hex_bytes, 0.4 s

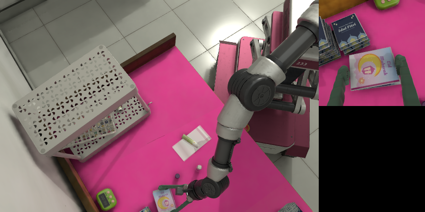R 24 1168 35, -61 77 -18, -31 -2 95, 90. Camera 1632, 0 94 35, 100 0 0

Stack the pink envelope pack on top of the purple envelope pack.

7D88118237EA7FE81819F
